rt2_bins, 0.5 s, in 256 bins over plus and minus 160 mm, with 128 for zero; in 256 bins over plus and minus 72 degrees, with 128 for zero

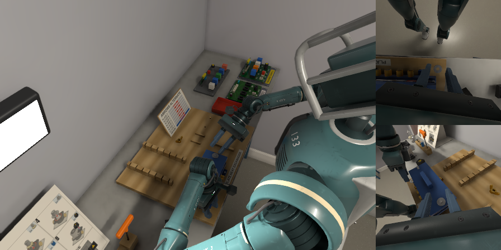R 379 -63 137, 18 79 -58, 98 -21 1, 35. L 272 129 69, -23 -3 -97, -2 100 -2, 36. Base. Camera 69 565 946, 41 -57 -71, -80 -60 2

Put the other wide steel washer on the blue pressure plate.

0 128 128 128 128 128 128 175 129 128 118 130 126 122 171 128 128 128
